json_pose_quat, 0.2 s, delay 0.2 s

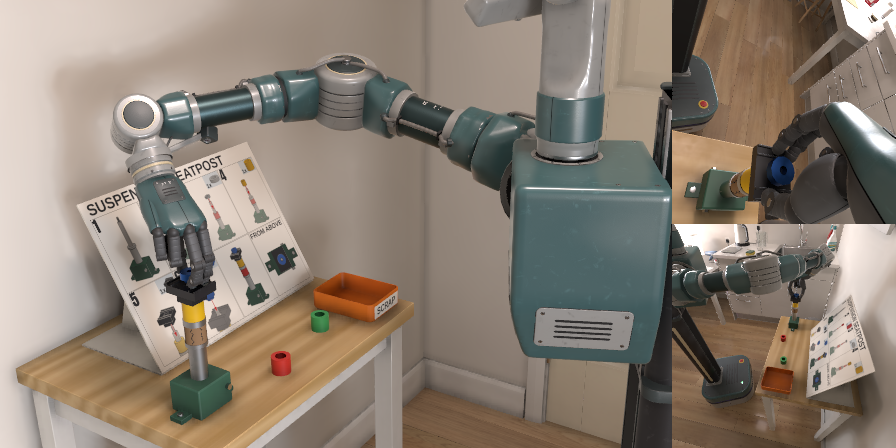R 555 -69 979, 1 -2 -100, -70 71 -2, 34, tips 15 22 124, 24 71 126, 7 71 125, -10 41 65, -22 40 59. Base. Camera 136 979 1469, 18 -92 -36, -98 -18 -3
{"arm": {"position": [0.555, -0.069, 0.979], "rotation": [0.003, -0.381, 0.925, -0.010], "gripper": 0.034, "thumb": [0.015, 0.022, 0.124], "index": [0.024, 0.071, 0.126], "middle": [0.007, 0.071, 0.125], "ring": [-0.010, 0.041, 0.065], "little": [-0.022, 0.040, 0.059]}, "base": [0.000, 0.000, 0.000]}

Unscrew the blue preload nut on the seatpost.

{"arm": {"position": [0.555, -0.069, 0.978], "rotation": [0.004, 0.060, 0.998, -0.004], "gripper": 0.035, "index": [0.024, 0.072, 0.126], "ring": [-0.010, 0.040, 0.066], "little": [-0.022, 0.039, 0.060]}}
